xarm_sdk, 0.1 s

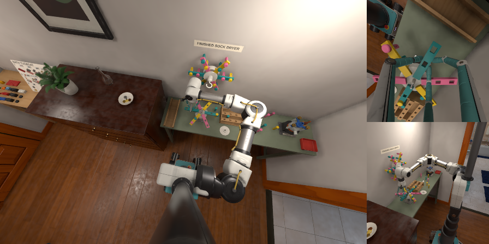R 541 42 932, -5 0 -100, 100 1 -5, 24, tips 0 -21 199, 12 12 198, -13 12 198. Base. Camera 64 7 1853, 35 8 -93, 21 -98 0
arm.set_servo_cartesian([541.4, 41.8, 931.5, -177.1, 0.3, 90.4])
arm.set_gripper_position(119)
arm.move_thumb(0.0, -21.2, 199.3)
arm.move_index(12.3, 11.7, 198.0)
arm.move_middle(-13.3, 11.7, 198.0)
base.move(0.0, 0.0, 0.0)

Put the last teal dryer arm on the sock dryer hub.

arm.set_servo_cartesian([541.3, 41.6, 924.5, -177.1, 0.2, 90.4])
arm.set_gripper_position(45)
arm.move_thumb(0.0, -12.2, 197.3)
arm.move_index(9.3, 5.7, 197.0)
arm.move_middle(-11.0, 6.6, 196.7)
